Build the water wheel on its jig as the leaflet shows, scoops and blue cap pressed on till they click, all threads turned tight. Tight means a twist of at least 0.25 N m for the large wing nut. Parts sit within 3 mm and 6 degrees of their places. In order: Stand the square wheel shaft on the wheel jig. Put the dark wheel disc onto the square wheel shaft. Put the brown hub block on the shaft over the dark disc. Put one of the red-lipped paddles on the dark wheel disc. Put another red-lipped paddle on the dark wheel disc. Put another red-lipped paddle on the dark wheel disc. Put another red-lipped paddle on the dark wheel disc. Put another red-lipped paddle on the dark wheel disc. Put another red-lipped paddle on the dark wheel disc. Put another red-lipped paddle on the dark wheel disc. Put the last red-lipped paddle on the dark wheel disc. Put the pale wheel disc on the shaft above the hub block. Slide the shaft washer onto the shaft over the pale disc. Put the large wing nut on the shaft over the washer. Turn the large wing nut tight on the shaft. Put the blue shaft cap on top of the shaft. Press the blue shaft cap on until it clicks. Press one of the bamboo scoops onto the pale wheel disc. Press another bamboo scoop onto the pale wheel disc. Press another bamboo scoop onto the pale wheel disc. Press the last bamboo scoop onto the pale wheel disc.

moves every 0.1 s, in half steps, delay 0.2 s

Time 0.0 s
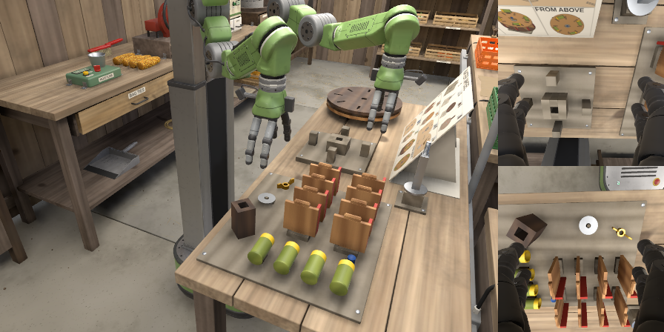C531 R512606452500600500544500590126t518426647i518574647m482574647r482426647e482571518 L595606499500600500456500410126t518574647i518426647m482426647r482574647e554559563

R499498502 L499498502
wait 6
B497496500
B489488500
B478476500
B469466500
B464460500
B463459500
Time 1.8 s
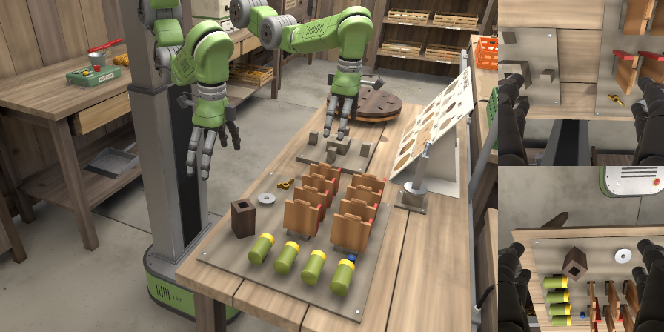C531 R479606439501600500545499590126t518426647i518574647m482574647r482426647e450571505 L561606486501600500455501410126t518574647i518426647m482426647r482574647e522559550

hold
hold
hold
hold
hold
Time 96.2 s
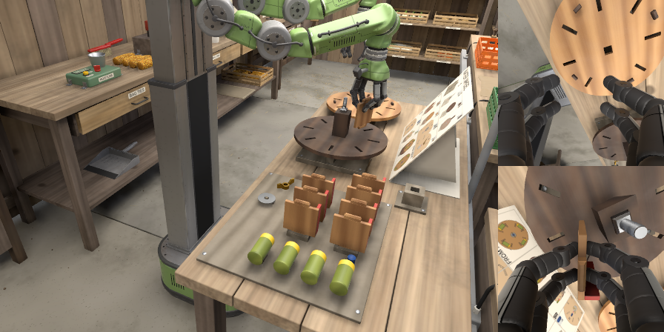C531 R592609530500600500430500571001t518493646i518510645m482508645r482491645e516559525 L607597629490599491569500427050t518533647i518467647m482467647r482533647e539551617

R483508578502468500500
R479510567502470500500
R477508551502476500500
R481506531502484500500
R487502515500492500500
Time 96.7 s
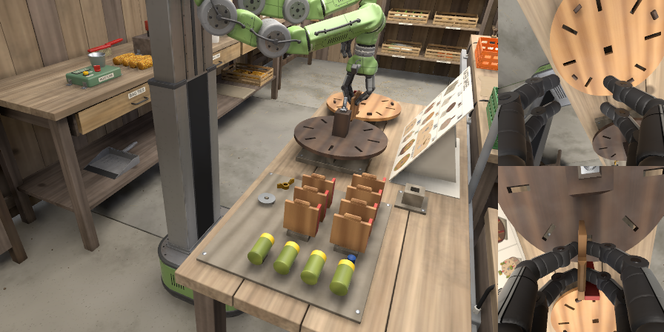C531 R589612549499600500413499550001t518493646i518510645m482508645r482491645e515559532 L607597629490599491569500427050t518533647i518467647m482467647r482533647e539551617

hold
hold
hold
R498502499502498500500
R498508499500494500500
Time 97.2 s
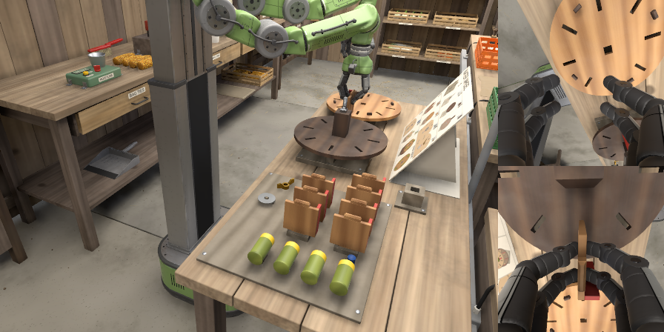C531 R588612552499600500411499545001t518493646i518510645m482508645r482491645e513560534 L607597629490599491569500427050t518533647i518467647m482467647r482533647e539551617

R496510499500494500500
R496508499500494500500
R498508499
R498510499
R498510499
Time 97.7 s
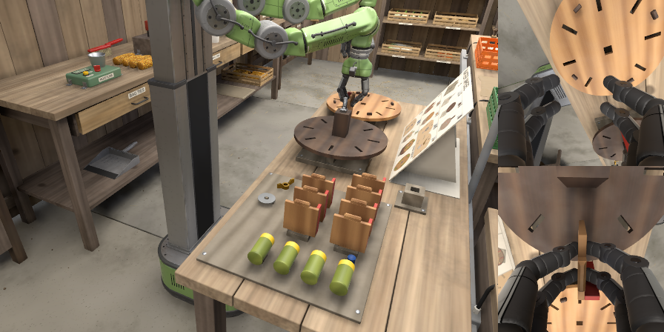C531 R587615552499600500409499541001t518493646i518510645m482508645r482491645e513561533 L607596629490599491569500427050t518533647i518467647m482467647r482533647e539551617

R498510500
R498510500
R496510499
hold
hold
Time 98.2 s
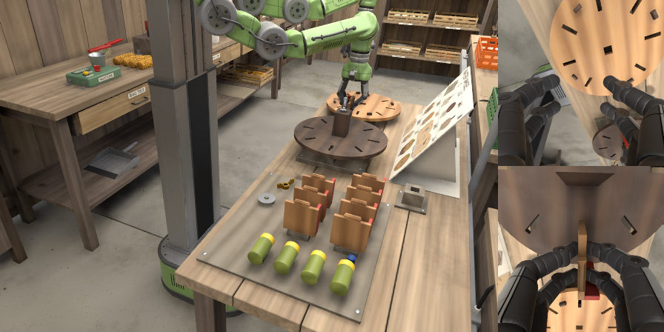C531 R588618552499600500409499541001t518493646i518510645m482508645r482491645e513561534 L607596629490599491569500427050t518533647i518467647m482467647r482533647e539551617

Rt500524486i500465478m500466478r500532480
Rt500508496i500487494m500487494r500512495
Rt500499500i500500501m500500501r500500501
Rt500499500i500501500m500501500r500499500
Rt500499499i500501499m500501499r500499499
Rt500499499i500502499m500501499r500499499
Rt500494500i500505500m500505500r500495500
Rt500492501i500507501m500507501r500493501
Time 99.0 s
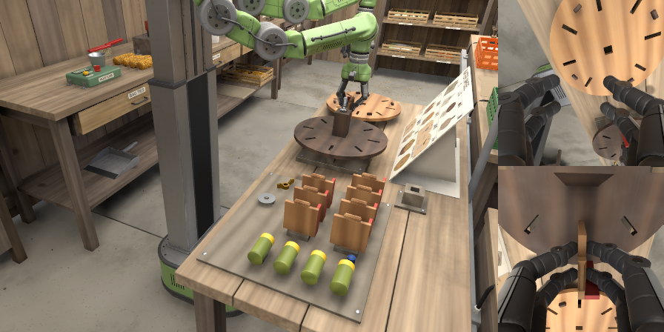C531 R587618552499600500409499541006t518490646i518512646m482511646r482489646e513562533 L607596629490599491569500427050t518533647i518467647m482467647r482533647e539551617

Rt500494501i500504501m500505501r500495501
Ri500501500
R498496499
R498482499
R498466499
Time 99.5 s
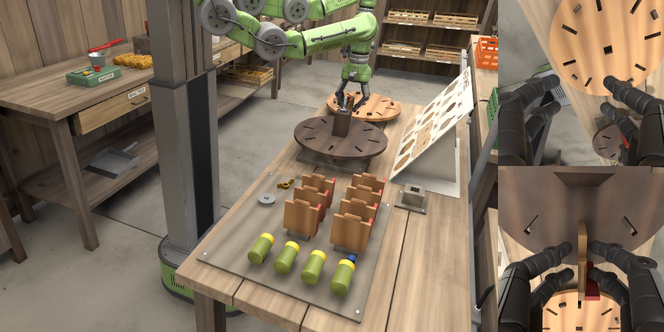C531 R587619552499600500409499541020t518483646i518518646m482517647r482483646e513562533 L607596629490599491569500427050t518533647i518467647m482467647r482533647e539551617

R498446499500504498500
R497432497500510500500t500497500i500503500m500504500r500497500
R494430485500516500500r500496500
R493440471500524500500
R493452452500528500500
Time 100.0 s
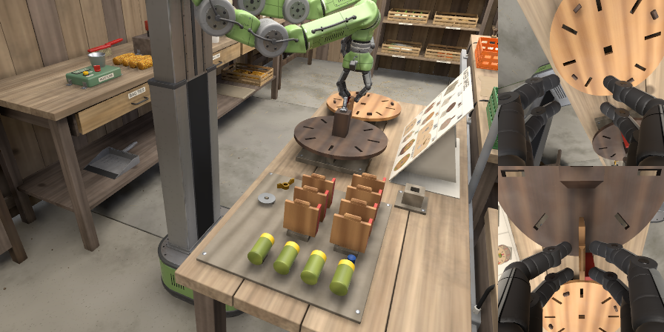C531 R587608552500600500410500544021t518482647i518518646m482518647r482482646e514559533 L607597629490599491569500427050t518533647i518467647m482467647r482533647e539551617

R491462434500532502500
R488476423500534502500
R487486419498534500500
R487494417498534500500
R489498416500536500500
